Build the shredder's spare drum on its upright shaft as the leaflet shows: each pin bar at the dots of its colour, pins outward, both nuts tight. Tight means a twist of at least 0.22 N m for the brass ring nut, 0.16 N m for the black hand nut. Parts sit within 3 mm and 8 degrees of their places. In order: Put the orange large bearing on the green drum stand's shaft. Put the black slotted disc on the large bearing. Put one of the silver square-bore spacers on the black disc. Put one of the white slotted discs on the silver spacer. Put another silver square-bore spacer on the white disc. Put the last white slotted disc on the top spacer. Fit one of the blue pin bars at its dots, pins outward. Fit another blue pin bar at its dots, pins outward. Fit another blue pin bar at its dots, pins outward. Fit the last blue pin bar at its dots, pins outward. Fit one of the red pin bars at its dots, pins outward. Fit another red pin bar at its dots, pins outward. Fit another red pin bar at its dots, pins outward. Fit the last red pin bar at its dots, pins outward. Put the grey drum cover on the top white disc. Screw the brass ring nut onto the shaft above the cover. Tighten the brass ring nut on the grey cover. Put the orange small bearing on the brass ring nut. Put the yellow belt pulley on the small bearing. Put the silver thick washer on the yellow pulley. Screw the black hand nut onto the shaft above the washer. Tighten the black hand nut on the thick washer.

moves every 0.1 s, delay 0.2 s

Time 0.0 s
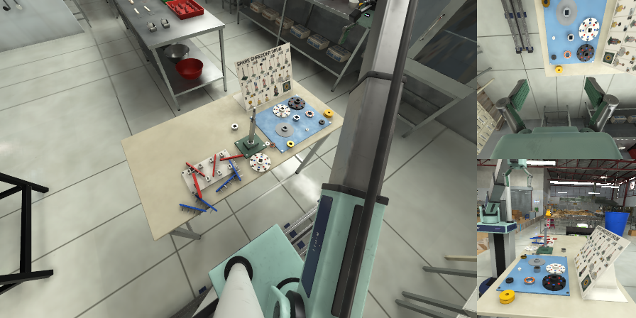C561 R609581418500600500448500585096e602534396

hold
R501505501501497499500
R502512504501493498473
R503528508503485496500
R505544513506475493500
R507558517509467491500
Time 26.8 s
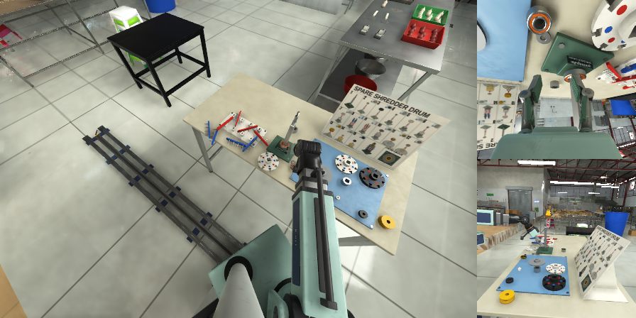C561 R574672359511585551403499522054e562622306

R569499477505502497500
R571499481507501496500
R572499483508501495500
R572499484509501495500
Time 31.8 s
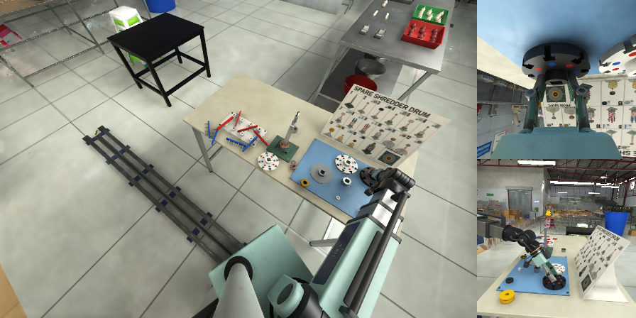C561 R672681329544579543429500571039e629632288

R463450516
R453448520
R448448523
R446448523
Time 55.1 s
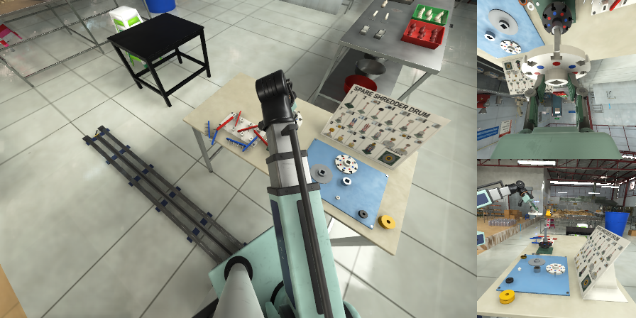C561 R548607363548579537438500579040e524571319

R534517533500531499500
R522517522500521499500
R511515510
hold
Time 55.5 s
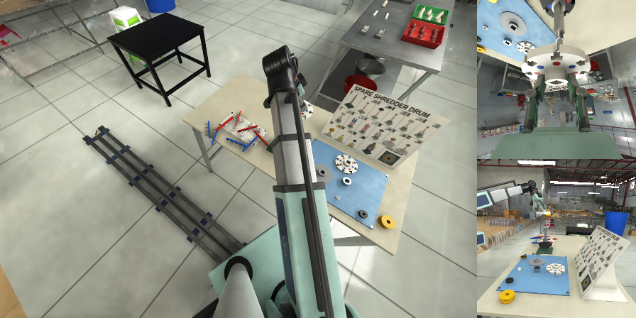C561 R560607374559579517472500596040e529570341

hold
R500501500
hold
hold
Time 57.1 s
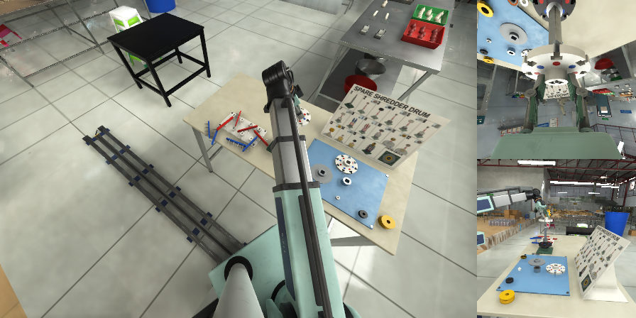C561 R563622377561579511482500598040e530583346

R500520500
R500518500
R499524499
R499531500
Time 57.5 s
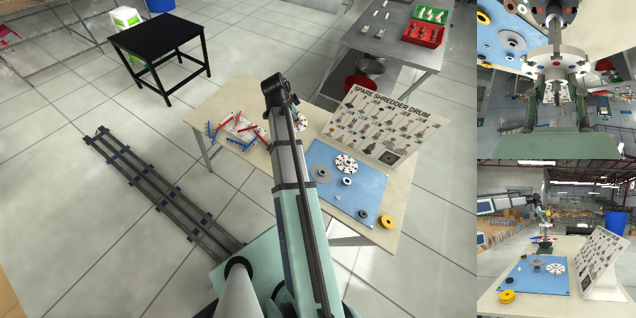C561 R563630377560579512482500598040e530590346

R500542500
R500549500
R500548500
R500541500
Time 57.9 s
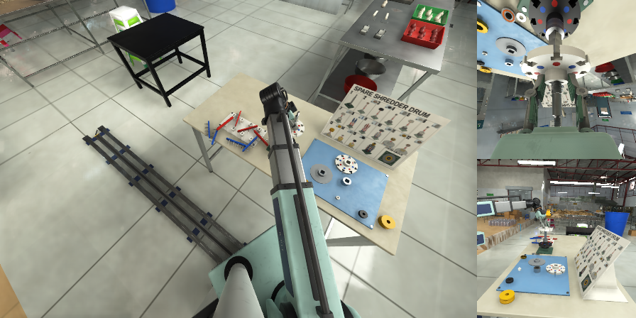C561 R563641377561579511482500598040e530599346

R500528500
R500516500
R500507500
R500503500500500500512
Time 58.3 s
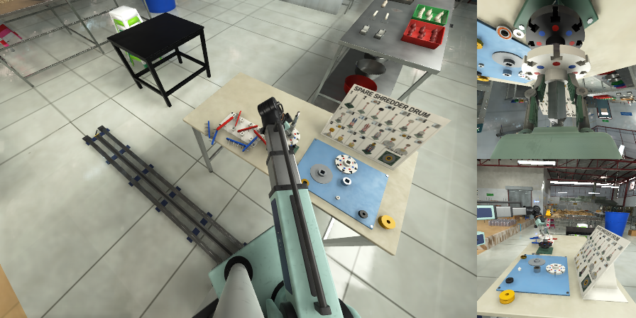C561 R563656377561579511482500598040e530612346

hold
hold
hold
hold
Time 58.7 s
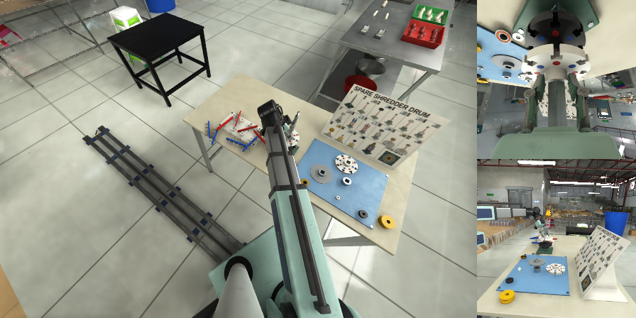C561 R563657377561579512481500598049e530613346

hold
R495494499
R490488497
R480481490498501500503
R472478481497502500500
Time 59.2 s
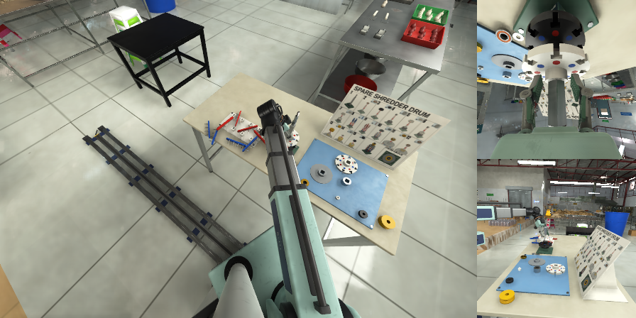C561 R562656377561579512481500598052e530613346

R471481469496504501500
R479487461498506501500
R508498462505508501500
R537507468514508500500
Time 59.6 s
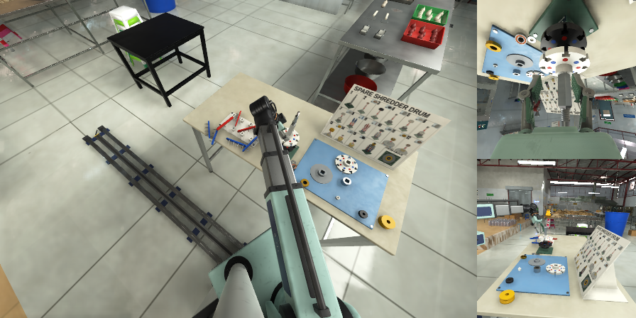C561 R553650370560579507484503599055e523607342

R559513473519508498500
R569515475521508497500
R571516475518508496500
R571517474514507496500
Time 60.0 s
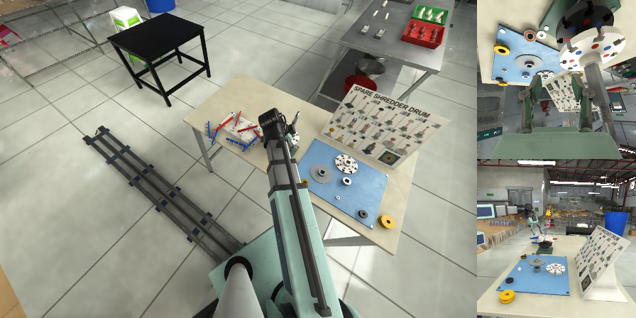C561 R566652359562577514494487599055e530608328

R570518471507506498500
R569519469501506499500
R568520466495505501500
R567521464491505502500
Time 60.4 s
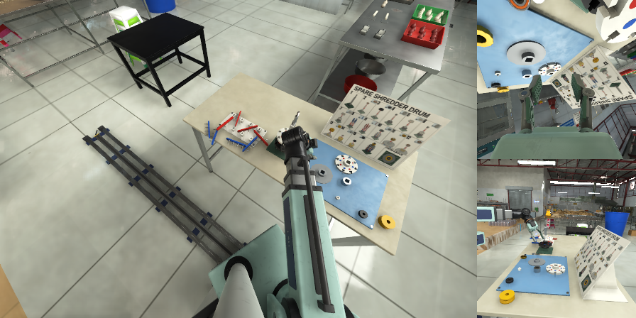C561 R590658349566573519501473596055e548616314

R566521463488505503500
R566522463487505503500
R564522464487504503500
R560520465487504503500
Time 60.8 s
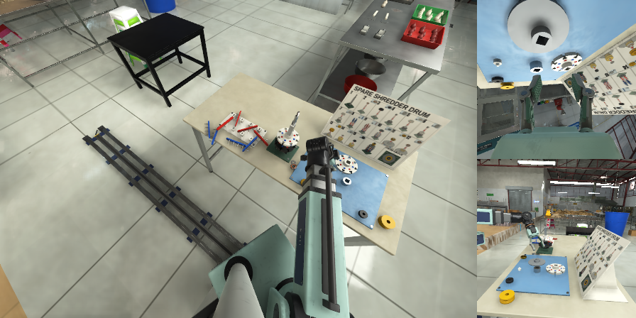C561 R613665337564576508508483598055e567620309

R548516472489503503500
R535512480492502502500
R519506490
R509503496498501500500
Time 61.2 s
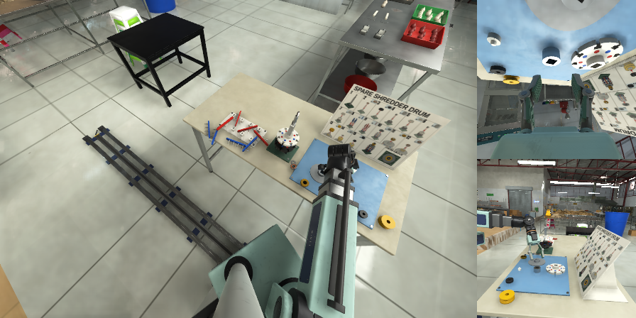C561 R632672326561579495513497599055e585625306

hold
R501500500
hold
hold
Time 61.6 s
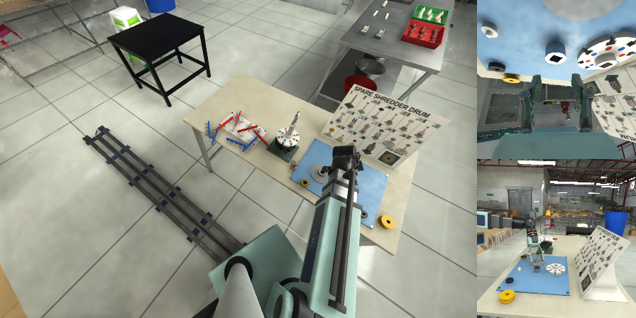C561 R636673324561579492513500599055e590626306

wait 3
R500504500
R500510500
R500519500
R500525500499500500500
R500527500
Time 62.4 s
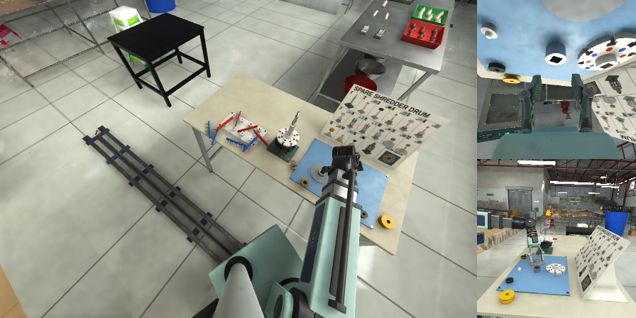C561 R636674324561579492514500599055e590627306

R500524500
R500517500
R500511500
hold
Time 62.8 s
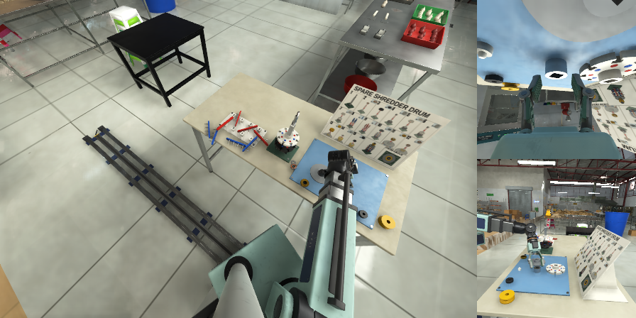C561 R636683324561578491513501599055e590634307

R500502500
hold
R500500500500499500460
R500500500500499500460
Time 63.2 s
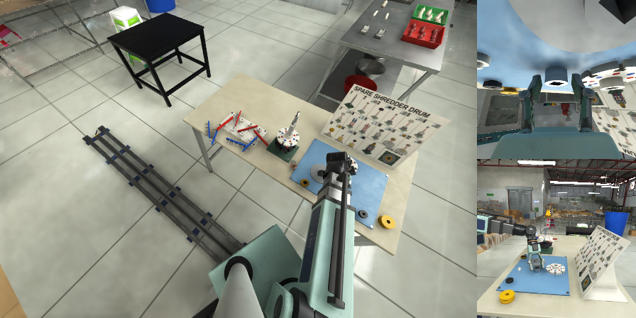C561 R636685324561579491514501599055e590636307

R500500500500500500460
R500500500500500500460
hold
hold
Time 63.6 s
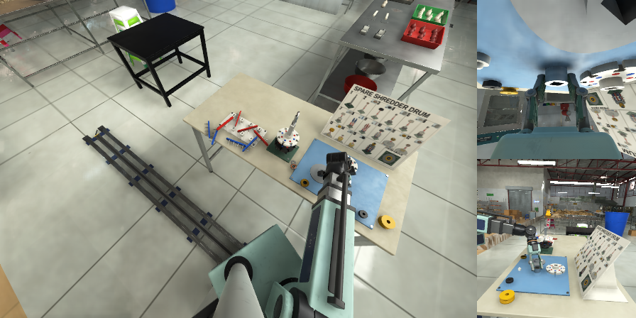C561 R636685324561579492513500599040e590636307

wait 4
R500495500
R499487500
R497475502
R494464504
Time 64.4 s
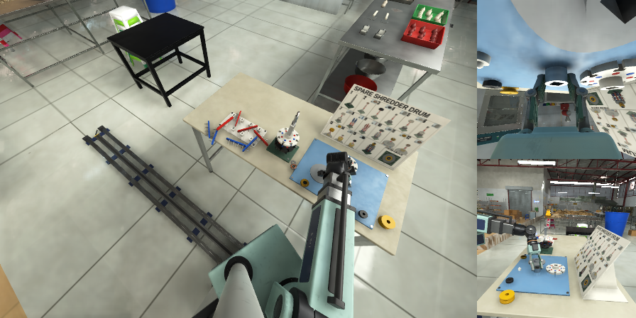C561 R636685324561579492513501599040e590636307

R485454511
R475448518
R467445524500499499500
R463444527
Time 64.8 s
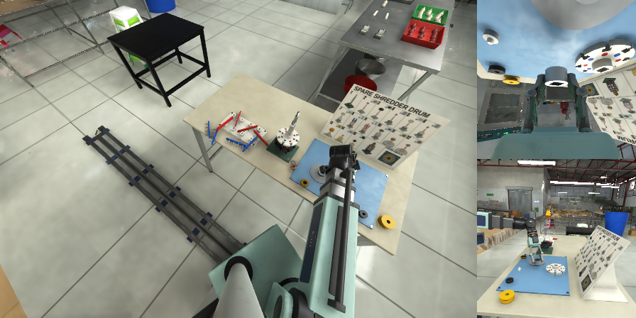C561 R632672326561579492513500599040e588627308

R462444528500499500500
R461444529
R461444529500499500500
R461444529
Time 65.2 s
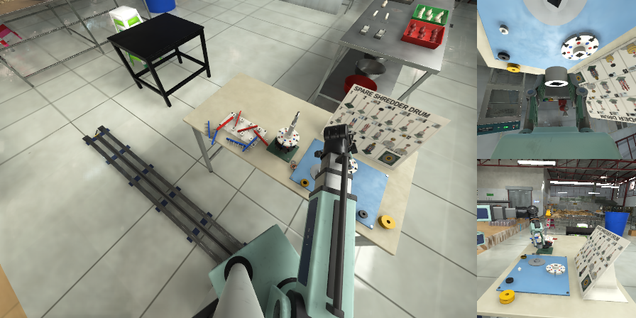C561 R620652335561579492512500599040e578611315

R461444529500499500500
R461443529
R461443529500499500500
R461444529500499500500
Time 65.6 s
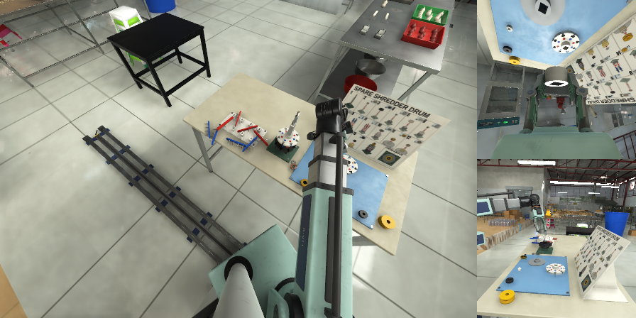C561 R606633345561579493511500599040e567595324

R461446529
R460450530500499500500
R457460532
R453473534499498500500
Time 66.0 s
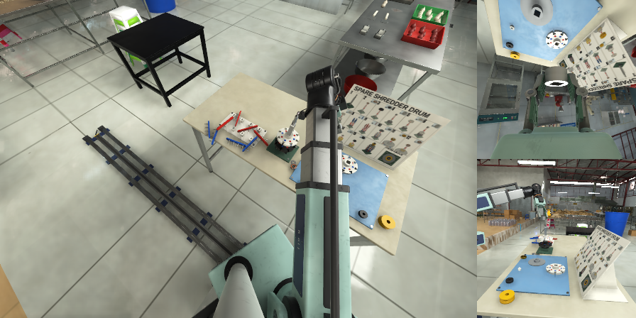C561 R593614355561579494509500600040e556578334

R449490537
R447504539500498500500
R451514536
R459518530
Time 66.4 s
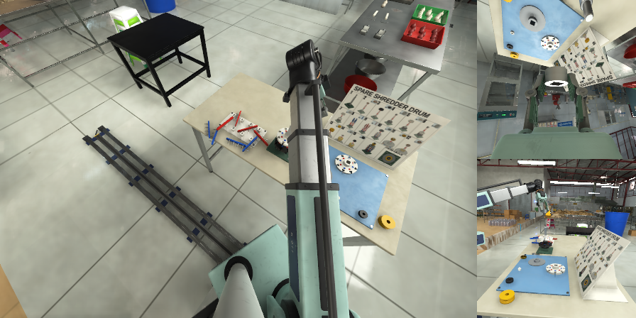C561 R576605367561579495508501600040e543568345

R474517519
R487514509
R497508502
R500504500
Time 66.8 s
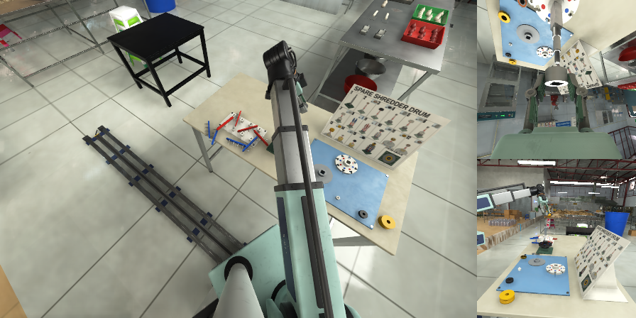C561 R563611377562579495507501600040e530573355

R500501500
hold
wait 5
R500504500500498501500
R500511500500497502500
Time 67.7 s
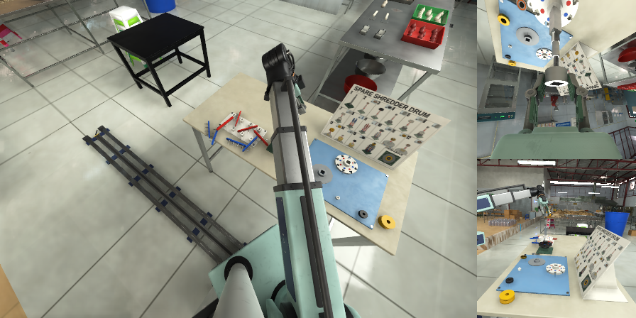C561 R563613377561579496507500600040e530575356

R500523499
R500532500
R500535500
R500533500
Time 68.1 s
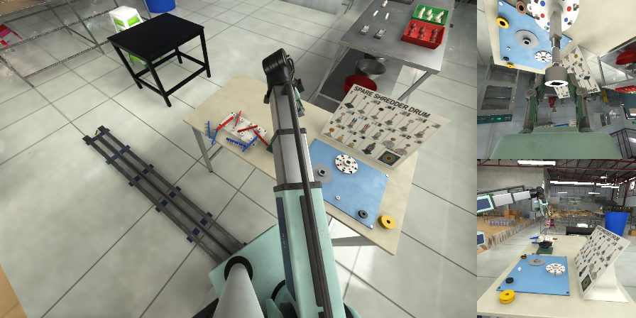C561 R563618377560580497504501600040e530577355

R500527500
R500522499
R500518500
R500517500
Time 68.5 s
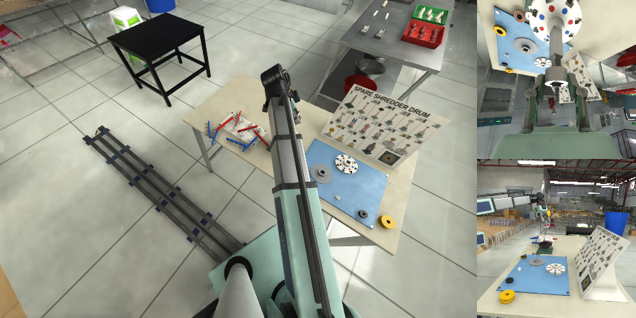C561 R563629377560580497504501600040e530587354

R499518500
R499520500
R500529500
R500538500
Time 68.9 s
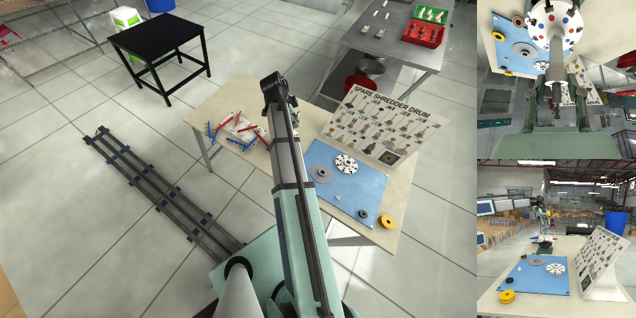C561 R563635377560580497504501600040e531593354

R500540500
R500534499
R500523499
R500513500
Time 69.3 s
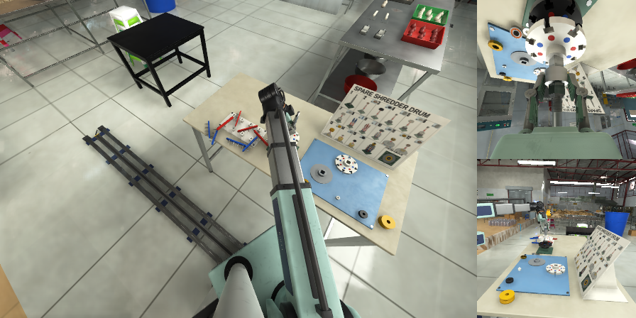C561 R563647377560580497504500600040e530602354

hold
R501502500500500500513
hold
hold
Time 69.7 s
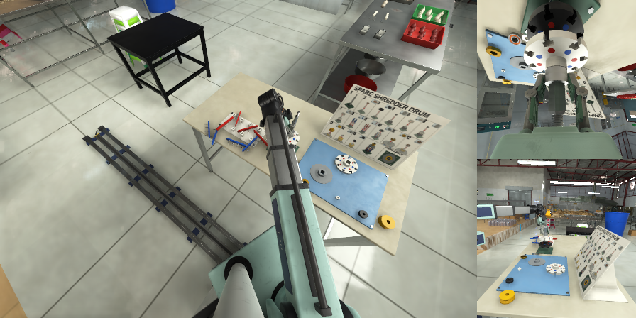C561 R563652377560580497504500600040e530608354

hold
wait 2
R496495500
R490488499
R481479495504498499500
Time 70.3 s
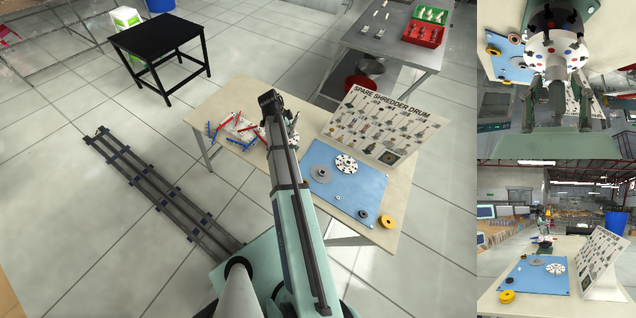C561 R563652377560580497504500600053e531608354

R473472488508495498500
R465469476516491496500
R463469465522487494500
R472475461523486494500
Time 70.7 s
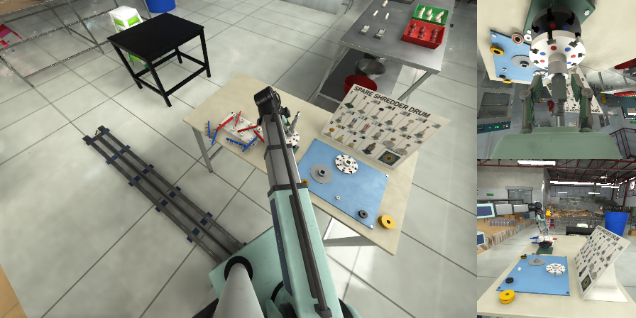C561 R558646376561579502502497600053e526603350

R488484464519486494500
R514497473511490496500
R536509480503493497500
R554518486497495498500
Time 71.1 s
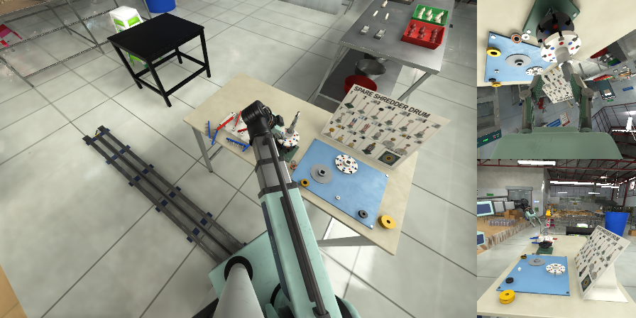C561 R548637364564571530486473595053e517600323

R564523489494497499500
R569525491492498499500
R571525491491498499500
R571526491491498499500
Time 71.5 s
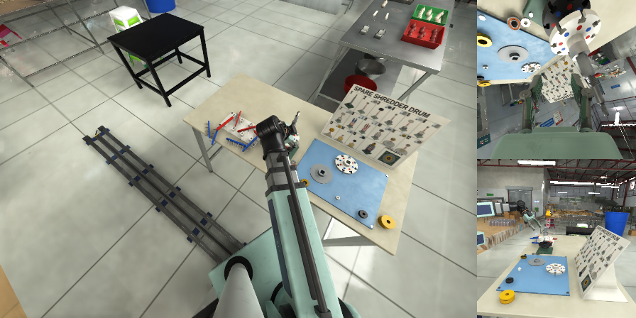C561 R563642358563569535478473594053e530605313

R571526491492498500500
R571526491492497500500
R571525491492496500500
R571525492492491499500
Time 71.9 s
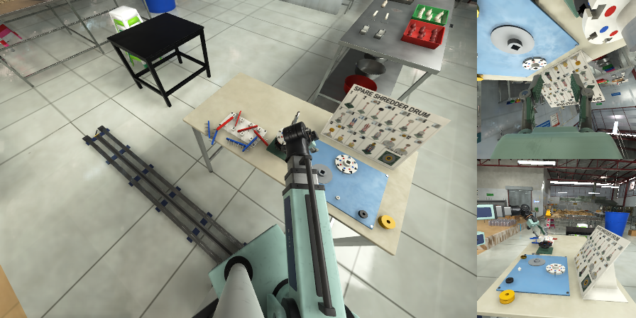C561 R588650355563572529476483595053e550611313

R571525493492485499500
R571525494493477500500
R570525494493471501500
R568523494494466501500
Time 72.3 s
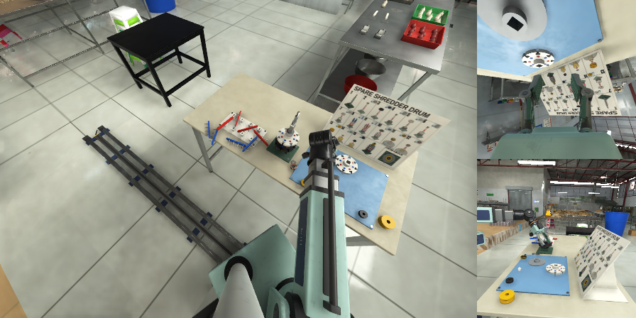C561 R612659352560575528466492594053e571617312

R564521495495464500500
R552516496496470499500
R537511498498478499500
R520506499499488499500
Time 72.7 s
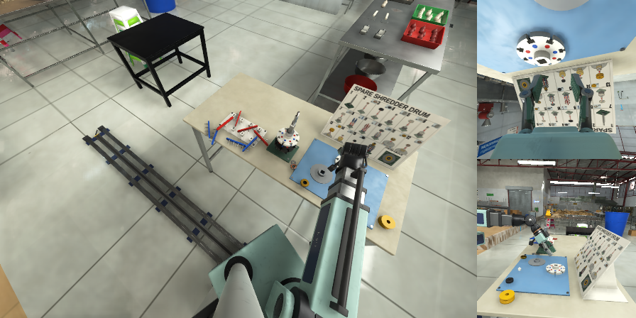C561 R636668350546578542434498575053e597622305

hold
hold
hold
hold
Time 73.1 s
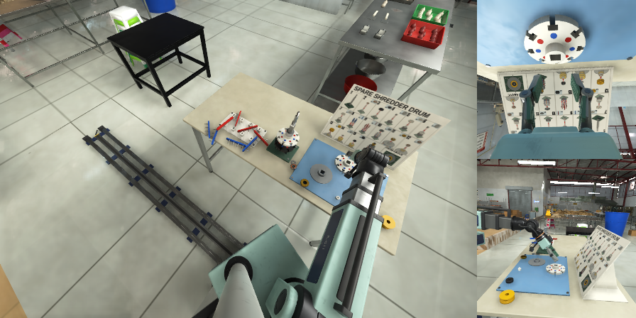C561 R645671350537579549421500561053e609624302

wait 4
R500504500
R500510500499500500500
R500518500
R500525500
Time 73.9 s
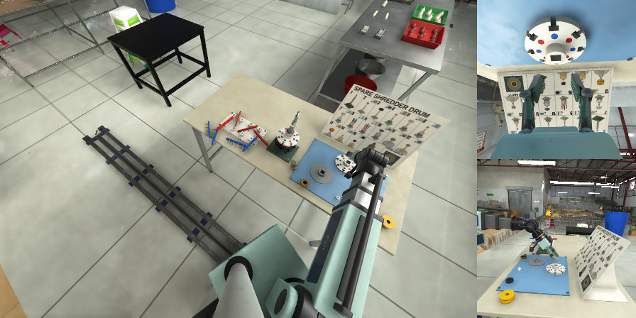C561 R645671349538579549421500561053e609624302

R500526500
R500524499
R500517500
R499511499
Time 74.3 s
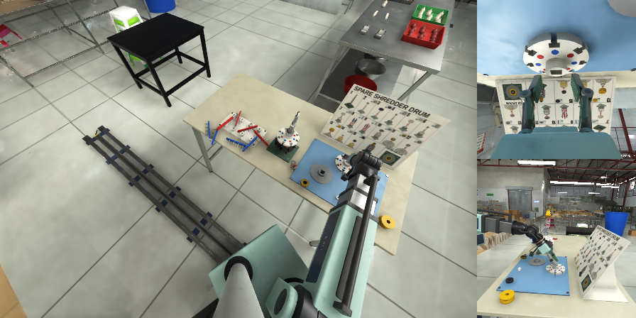C561 R645679350538579548421500561053e609630302

R500505500
hold
R500501500
R500500500500500500460
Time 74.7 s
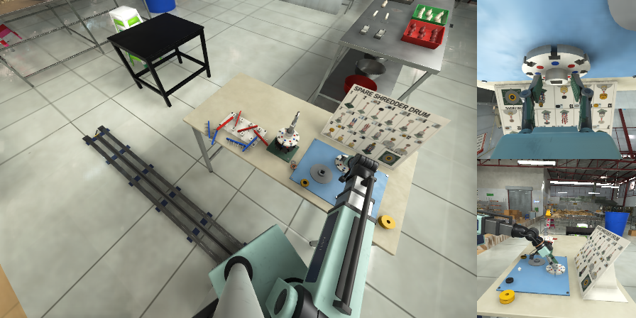C561 R645683349538579548421500561053e609634302

R500500500500500500460
R500500500500500500460
R500500500500500500460
R500500500500500500490
R500500500500500500490
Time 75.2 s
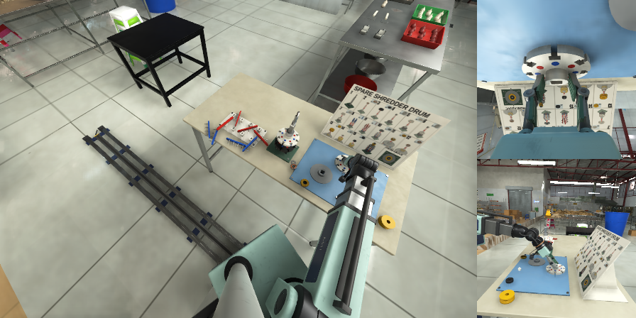C561 R645683349538579548421500561040e609634302

R500500500500500500490
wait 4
R500495500
R499488500
R497475501
R493464502
R483454506
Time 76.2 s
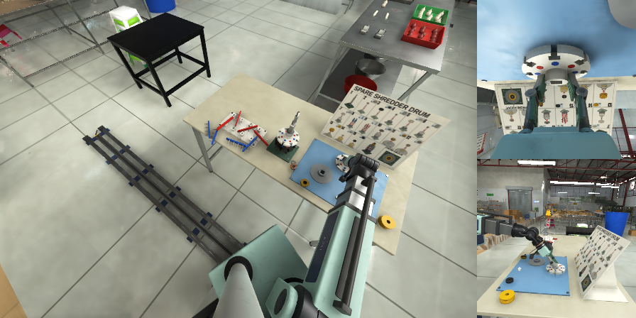C561 R645682349538579548421500561040e609633302

R473448509
R463445512
R458444514
R456444515
